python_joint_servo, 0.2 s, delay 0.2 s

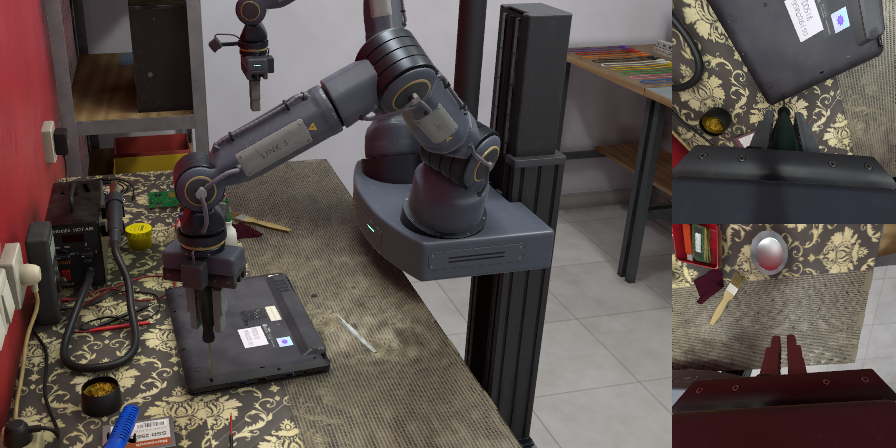R joints 0 3 -23 111 -20 59 -13, 341 -378 233, 0 0 -100, 0 -100 0, 8. L joints 34 42 22 76 -39 63 -117, 529 402 125, 0 0 -100, -89 47 0, 26. Torso joints 498. Base. Camera 588 1452 747, -22 -89 -41, -97 23 1
right.servo_j([-0.004, 0.055, -0.398, 1.944, -0.348, 1.038, -0.235])
right.gripper.move(0.008)
left.servo_j([0.585, 0.738, 0.391, 1.332, -0.679, 1.100, -2.043])
left.gripper.move(0.026)
torso.move(0.498)
base.move(0.000, 0.000, 0.000)

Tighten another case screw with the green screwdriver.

right.servo_j([-0.005, 0.055, -0.397, 1.942, -0.349, 1.040, -0.233])
right.gripper.move(0.009)
left.servo_j([0.654, 0.765, 0.495, 1.336, -0.755, 1.121, -2.617])
left.gripper.move(0.000)
